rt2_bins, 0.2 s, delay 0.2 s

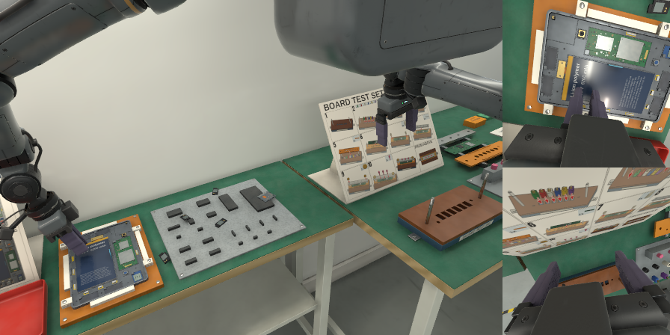R 239 -350 174, 1 -20 -98, -4 -98 20, 94. L 391 518 43, 0 -26 -96, -100 -2 0, 15. Base. Camera -362 405 587, 78 -38 -49, -46 -89 -6

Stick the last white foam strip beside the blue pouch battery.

0 128 128 128 128 128 128 0 128 129 127 128 128 128 217 128 128 128
